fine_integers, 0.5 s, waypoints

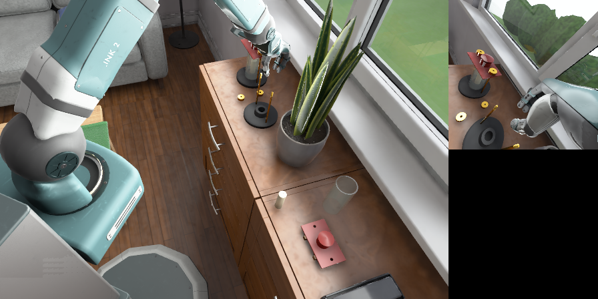R 679 -226 205, 6 5 -100, 89 -46 3, 26, tips 15 26 124, 21 67 125, 4 68 126. Base. Camera -87 -353 810, 56 20 -80, 37 -93 3
67943,-22592,20495,-26777,-16209,-1161,2633,1529,2593,12402,2103,6700,12510,420,6751,12566,0,0,0

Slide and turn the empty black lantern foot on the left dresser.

70218,-19336,19268,-27541,-9909,-6402,2658,1528,2511,12406,2100,6743,12518,423,6746,12569,-5,-3,-2
